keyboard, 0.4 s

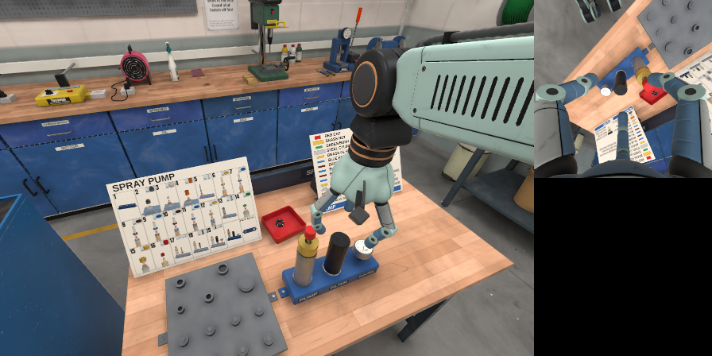R 146 338 288, 0 100 1, -64 -1 77, 79, tips 0 -48 146, 41 24 146, -41 24 147. Base. Camera 669, 0 62 78, 100 0 0

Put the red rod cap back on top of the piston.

esc
